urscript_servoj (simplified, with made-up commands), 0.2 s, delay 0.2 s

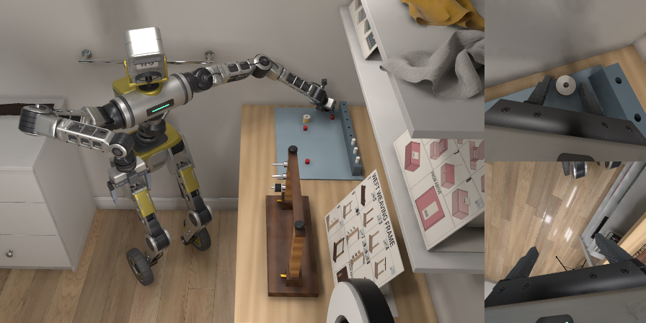R joints -24 129 35 113 -55 81 -140, 376 -275 272, 0 0 -100, 0 100 0, 110. L joints 38 85 -70 50 60 -57 -85, 224 829 29, -22 63 -74, 94 34 0, 54. Torso joints 386. Base. Camera 1466 -664 1437, -58 45 -68, 62 79 0
right: servoj([-0.4174, 2.2540, 0.6117, 1.9640, -0.9671, 1.4180, -2.4464])
right: rq_move(0)
left: servoj([0.6567, 1.4833, -1.2211, 0.8814, 1.0489, -0.9937, -1.4764])
left: rq_move(129)
set_torso([0.386])
set_base([0.000, 0.000, 0.0000])

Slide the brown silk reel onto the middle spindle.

left: rq_move(219)
